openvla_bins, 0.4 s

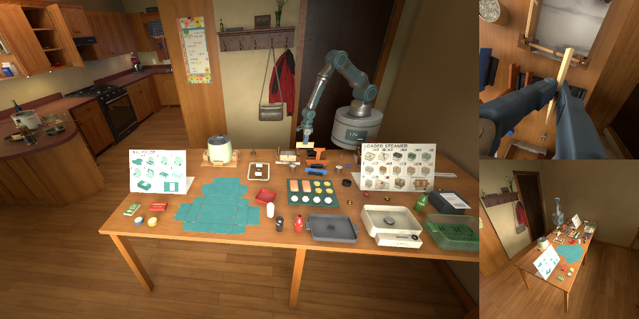R 517 -128 1629, 7 84 54, 16 -55 82, 5. Base. Camera 1730, -7 -84 -55

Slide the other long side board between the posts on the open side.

60 107 160 128 133 132 0 128 128 128
